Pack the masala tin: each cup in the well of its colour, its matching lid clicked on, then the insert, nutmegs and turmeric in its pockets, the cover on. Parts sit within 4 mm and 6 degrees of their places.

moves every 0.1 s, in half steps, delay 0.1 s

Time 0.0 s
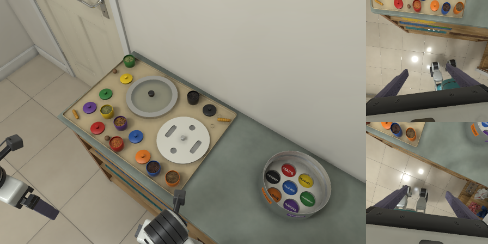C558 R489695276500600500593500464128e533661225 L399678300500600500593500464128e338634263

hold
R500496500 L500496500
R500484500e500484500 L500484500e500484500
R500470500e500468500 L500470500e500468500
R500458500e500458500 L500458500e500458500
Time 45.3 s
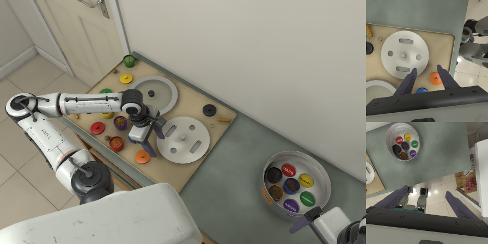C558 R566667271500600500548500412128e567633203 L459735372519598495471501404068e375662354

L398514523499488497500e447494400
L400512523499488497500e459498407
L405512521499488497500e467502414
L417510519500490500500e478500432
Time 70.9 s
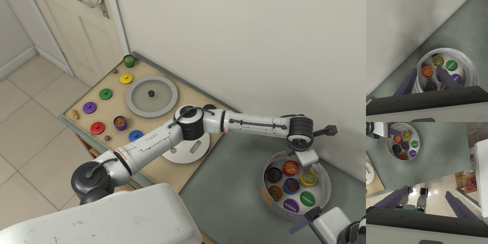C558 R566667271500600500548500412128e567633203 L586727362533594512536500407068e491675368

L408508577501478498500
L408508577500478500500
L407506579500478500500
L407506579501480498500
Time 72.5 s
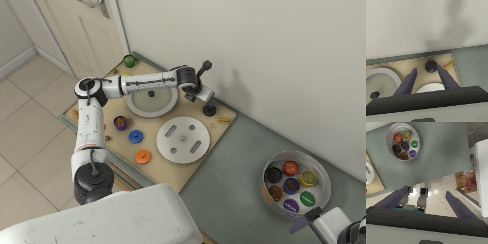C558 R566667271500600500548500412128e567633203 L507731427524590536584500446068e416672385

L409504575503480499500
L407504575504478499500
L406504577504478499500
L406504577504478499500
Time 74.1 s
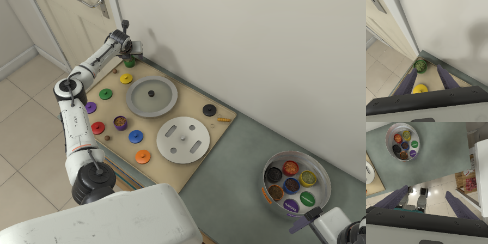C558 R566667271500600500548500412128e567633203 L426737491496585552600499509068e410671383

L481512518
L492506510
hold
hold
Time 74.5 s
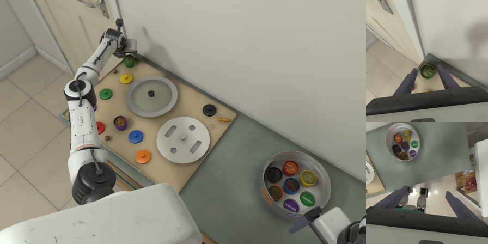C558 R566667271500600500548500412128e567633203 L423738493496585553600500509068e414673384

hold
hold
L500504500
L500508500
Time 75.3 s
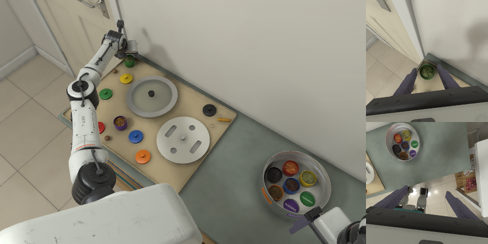C558 R566667271500600500548500412128e567633203 L424741494496585553600500509068e415674384

L500512500
L499512502
L500510500
L500510500
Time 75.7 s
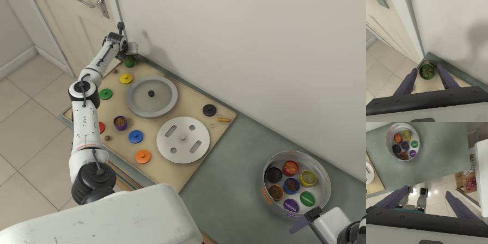C558 R566667271500600500548500412128e567633203 L424743494496585553600500509068e416675385

L500512500
L502512501
L500512500
L498508499
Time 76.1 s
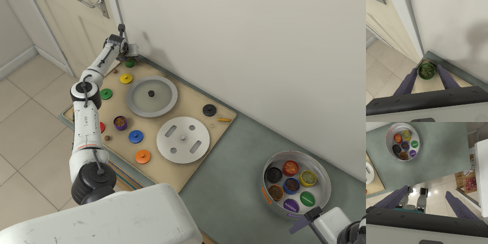C558 R566667271500600500548500412128e567633203 L424746494496585553600500509068e417676385

hold
L500500500
L500500500500500500460
L500500500500500500460
L500500500500500500460
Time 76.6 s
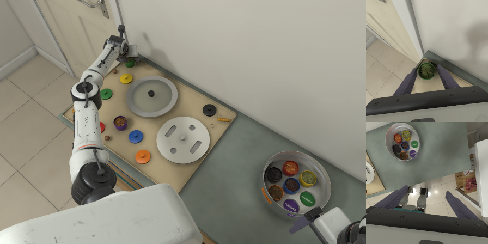C558 R566667271500600500548500412128e567633203 L423746494496585553600500509053e417676385

L500500500500500500460
L500500500500500500490
L500500500500500500490
L500500500500500500490
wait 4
L512486490
L527472478500502500500
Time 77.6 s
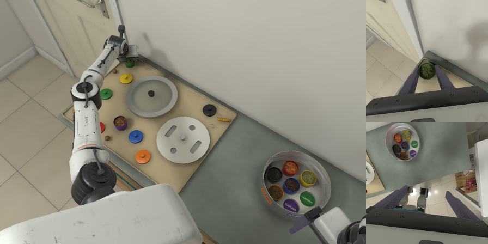C558 R566667271500600500548500412128e567633203 L425745493496585553600500509052e415675384

L542468462499506502500
L557472448500514500500
L569478440500526500500
L574482437498538499500
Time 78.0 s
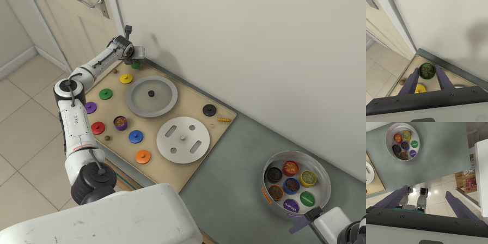C558 R566667271500600500548500412128e567633204 L439739481502584554600501494052e404667380

L580484431498542499500
L587486425498542499500
L593486421498540499500
L596486418498540499500
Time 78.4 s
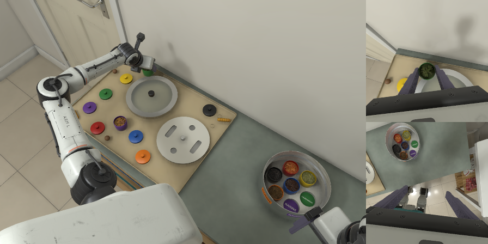C558 R566667271500600500548500412128e567633204 L458735465518585550593501464052e398661376

L594488417498538499500
L594488417499538497500
L597486416501538498500
L597486416500538500500
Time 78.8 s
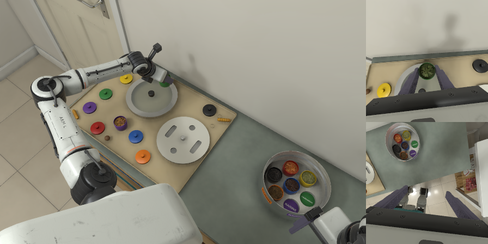C558 R566667271500600500548500412128e567633204 L479733446532584543580501439052e397660375

L595488415498538499500
L593488415498538499500
L593486415500536500500
L593486415500536500500
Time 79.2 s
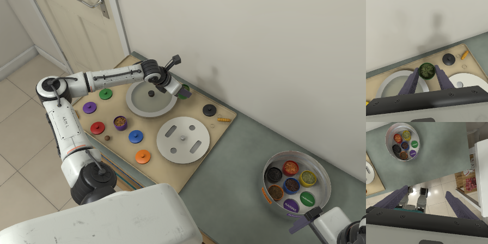C558 R566667271500600500548500412128e567633204 L497730430541585533562501422052e401663378

L593488415498536499500
L593488415498538499500
L591488414501538498500
L590486416501536498500e560532522
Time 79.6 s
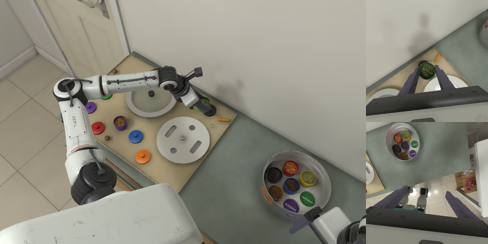C558 R566667271500600500548500412128e567633203 L517728411549585520538500407052e411671383

L591486414500536500500e569528521
L591486414500536500500
L589488413498536499500
L589488413499536497500
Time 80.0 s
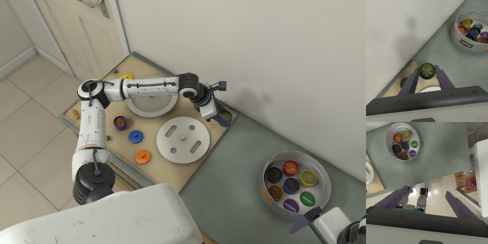C558 R566667271500600500548500412128e567633203 L537725392552585506511500401052e428678387

L589488413501536498500
L588486415500536500500
L586486414500536500500
L587488412501536498500
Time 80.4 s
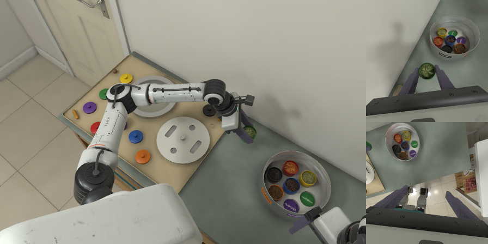C558 R566667271500600500548500412128e567633204 L557722373552585491483500401052e449682386

L587488412501536498500e604498476
L586486414500536500500
L586486414501538498500
L584490416501538498500
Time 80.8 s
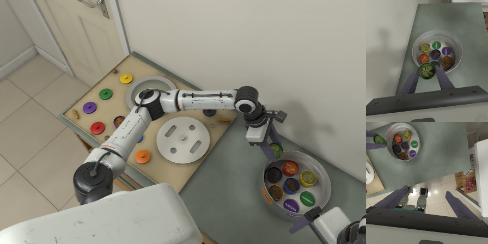C558 R566667271500600500548500412128e567633204 L576719354547585476455500411052e473682379

L578492420501538498500
L572494426501540498500
L564498436501538498500
L555502443501532498500
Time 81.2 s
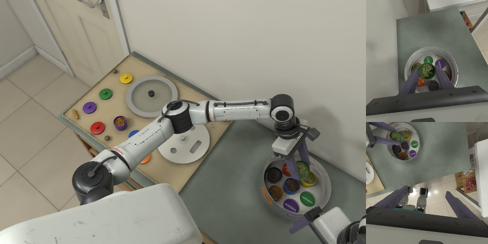C558 R566667271500600500548500412128e567633204 L593718338538585463430500428052e494679365

L553508449501518498500
L549514454
L534518470500500500500
L517518487
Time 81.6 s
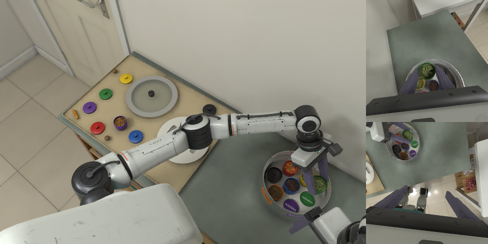C558 R566667270500600500548500412128e567633204 L602721328534585460424500435052e505676351

L508512496
hold
hold
hold
hold
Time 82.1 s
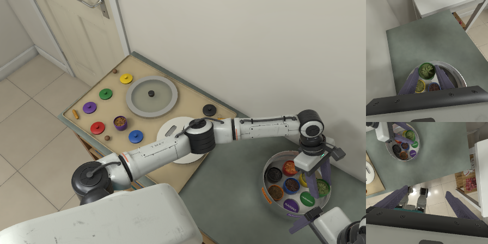C558 R566667271500600500548500412128e567633203 L603723328535585460425500434052e506676350

hold
L500500500
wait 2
L501518498
L501536498
L501556498
L501568498
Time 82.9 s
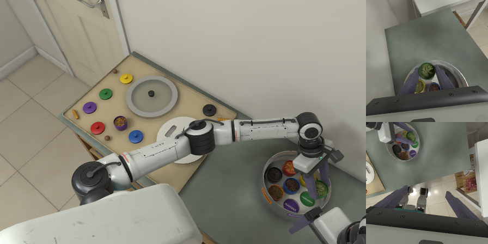C558 R566667271500600500548500412128e567633203 L604728327535585460425500434052e505680350

L499568497e497528497
L500556500e497520497
L499542502
L500532500
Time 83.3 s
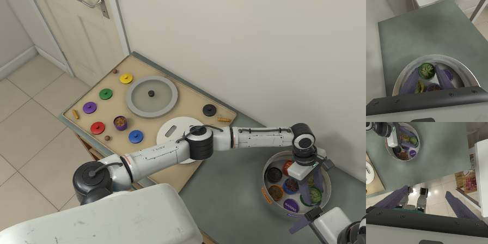C558 R566667271500600500548500412128e567633204 L603743327535585460425500434052e505685349

L500524500
L500516500
L500510500
hold
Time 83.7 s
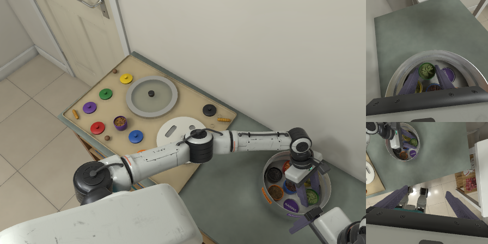C558 R566667271500600500548500412128e567633204 L603747327535585460425500434052e505687347

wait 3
L500502500500500500515
L500502500500500500507
hold
hold
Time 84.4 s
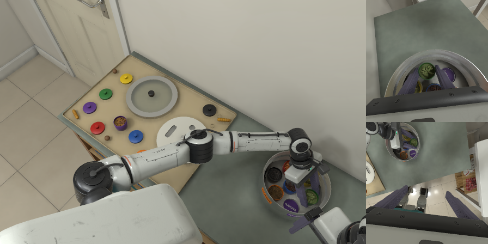C558 R566667271500600500548500412128e567633204 L603747327535585460425500434067e505687347

hold
hold
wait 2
L500478500
L500454500
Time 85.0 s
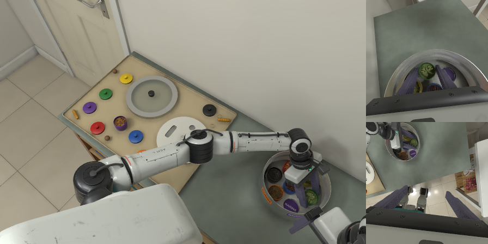C558 R566667271500600500548500412128e567633204 L603745327535585460425500434059e505686348

L495428502
L485414507500500500509
L469416516502494501500
L451430523503486503500e455482566
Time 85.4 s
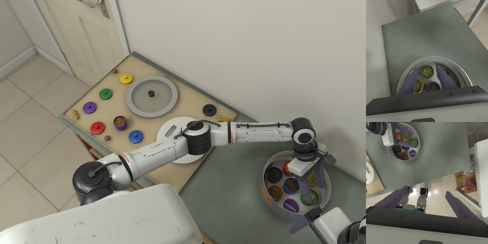C558 R566667271500600500548500412128e567633203 L600728329536585461426501433059e501681356

L440454531502476505500e444488571
L432476535504470508500
L420496539504466508500
L410506544504464508500
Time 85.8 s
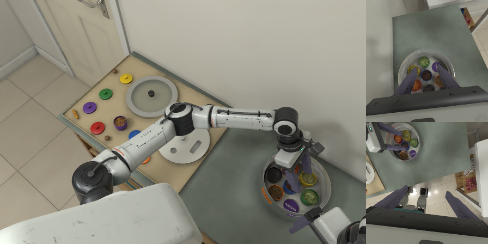C558 R566667271500600500548500412128e567633203 L585721336540588473443501418068e487680371

L405512546503464510500
L402514547503466510500
L402516547502466511500
L402516547502466511500
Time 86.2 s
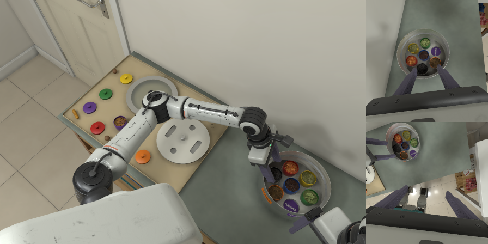C558 R566667271500600500548500412128e567633203 L561724347540591488470501405068e469682381

L400514547500464511500e419490530
L400514547500464511500
L400514547500464511500
L400514547500466511500
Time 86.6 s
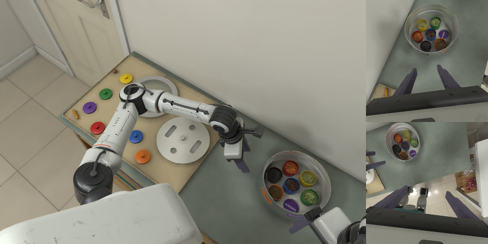C558 R566667271500600500548500412128e567633203 L539727357536593499497500400068e450680387

L400514547500466513500
L400514547498464512500
L401514545498464510500
L399514544498464510500
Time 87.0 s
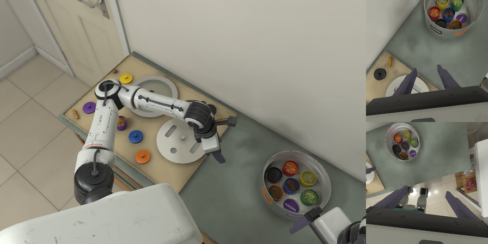C558 R566667271500600500548500412128e567633203 L517730367528596507523500403068e430676387

L400514542496464511500
L401512543496466511500
L401512545497466509500
L399512544495464509500
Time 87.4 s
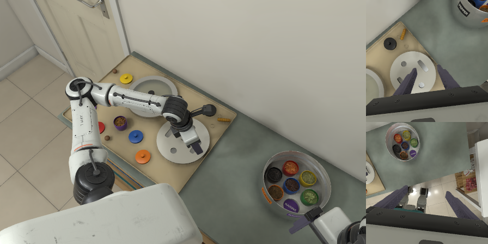C558 R566667271500600500548500412128e567633203 L498732375520597511546500411068e410669383

L400512542495464509500
L400512540495466509500
L400512540495466509500e432464452
L400512542495464509500e439468450
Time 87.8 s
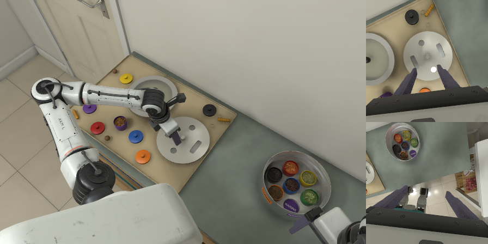C558 R566667271500600500548500412128e567633203 L475735384512599511568500427068e393660373

L400512542494464506500e444472448
L400512540494464506500
L403510539494466506500
L401512538492466505500
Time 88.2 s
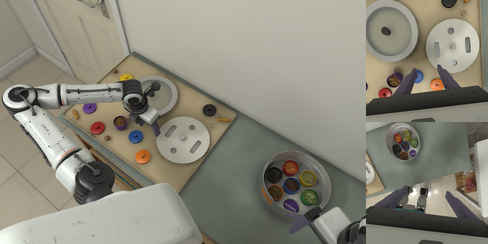C558 R566667271500600500548500412128e567633203 L453737393505600508585500448068e382653361

L403512539492466505500
L405510538492466505500
L417508534494470504500
L433508527495476502500
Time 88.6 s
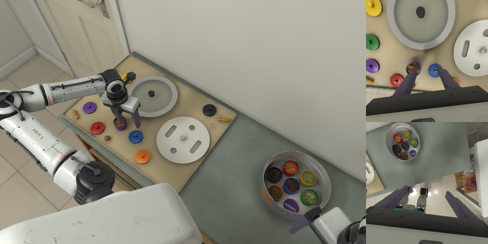C558 R566667271500600500548500412128e567633203 L433739401501600502596500470068e377649354

L453506519497482503500
L470504512497488501500
L485502505
hold
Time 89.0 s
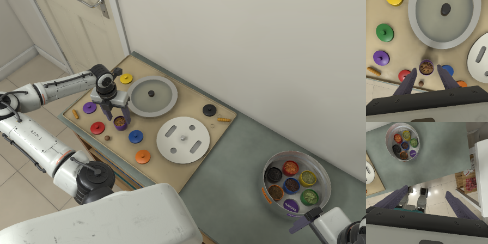C558 R566667271500600500548500412128e567633203 L425740404501600500598499480068e376649352

hold
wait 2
L502502501
L501506503
L499510502e502508505
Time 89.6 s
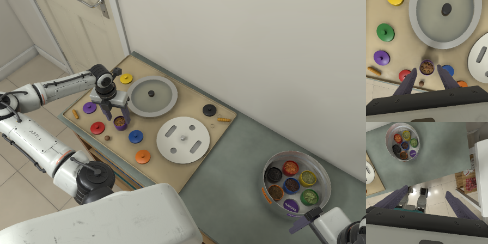C558 R566667271500600500548500412128e567633203 L426741404500600500598500480068e376649353

L500512500e502508505
L500512500e502508505
L500510500
L500510500
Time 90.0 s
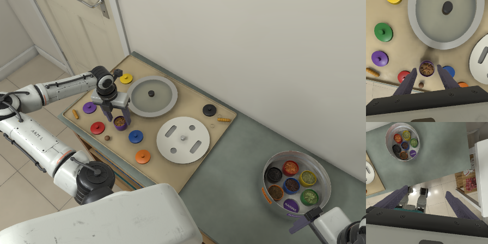C558 R566667271500600500548500412128e567633203 L426743404500600500598500480068e377650353

L500512500
L500512500
L500510500
L500510500
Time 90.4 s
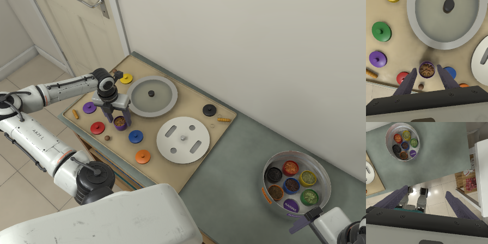C558 R566667271500600500548500412128e567633203 L426746404500600500598500480068e377651354

L500508500
hold
hold
L500500500499500502460
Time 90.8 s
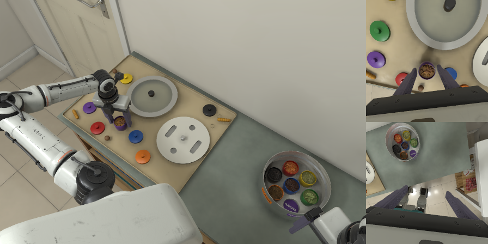C558 R566667271500600500548500412128e567633203 L426747404500600500598500480068e377651354

L500500500499500502460
L500500500500500500460
hold
L498500499500500500460
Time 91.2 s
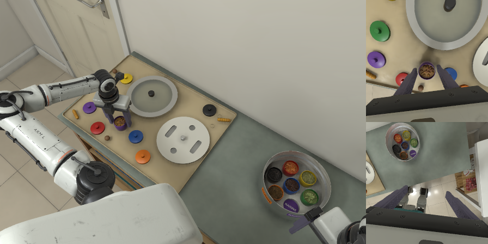C558 R566667271500600500548500412128e567633203 L426747404500600500598500480053e377651355

L500500500500500500490
L500500500500500500490
L500500500500500500490
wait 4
L506482496
L516462491
L539452480
